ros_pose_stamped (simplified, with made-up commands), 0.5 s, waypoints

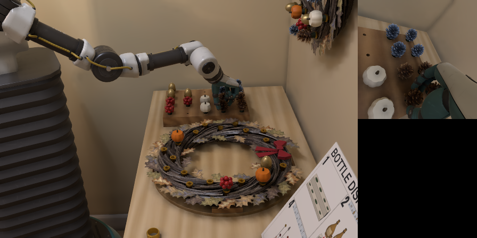R 671 -217 34, 0 0 -100, 94 34 0, 31, tips 15 23 125, 24 68 126, 7 70 125, -10 40 66, -21 39 60. Base. Camera 30 -1437 721, 31 82 -47, 92 -39 -6
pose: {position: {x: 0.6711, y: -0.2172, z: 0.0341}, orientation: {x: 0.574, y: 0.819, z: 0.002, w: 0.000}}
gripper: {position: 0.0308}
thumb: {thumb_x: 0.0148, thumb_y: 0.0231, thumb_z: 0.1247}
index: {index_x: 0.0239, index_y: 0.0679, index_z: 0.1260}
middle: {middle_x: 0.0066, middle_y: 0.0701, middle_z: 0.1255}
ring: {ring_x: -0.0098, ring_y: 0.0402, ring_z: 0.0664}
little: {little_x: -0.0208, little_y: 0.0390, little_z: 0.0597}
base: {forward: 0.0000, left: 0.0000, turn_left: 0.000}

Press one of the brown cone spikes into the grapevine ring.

pose: {position: {x: 0.6633, y: -0.2242, z: 0.0848}, orientation: {x: 0.576, y: 0.817, z: 0.000, w: -0.001}}
gripper: {position: 0.0126}
thumb: {thumb_x: 0.0162, thumb_y: 0.0368, thumb_z: 0.1220}
index: {index_x: 0.0225, index_y: 0.0615, index_z: 0.1234}
middle: {middle_x: 0.0059, middle_y: 0.0623, middle_z: 0.1232}
ring: {ring_x: -0.0098, ring_y: 0.0402, ring_z: 0.0613}
little: {little_x: -0.0200, little_y: 0.0391, little_z: 0.0550}
base: {forward: 0.0002, left: -0.0001, turn_left: 0.000}
